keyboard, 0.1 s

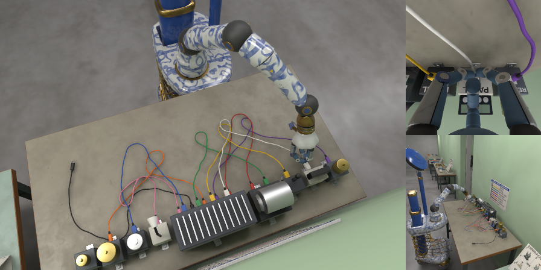R 415 1045 346, 19 84 -51, 96 -27 -9, 9, tips 0 -5 139, 9 8 146, 17 -10 96. Base. Camera 1086, 2 92 40, 100 -2 0

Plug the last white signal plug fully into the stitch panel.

> d1 r1 s1 x1
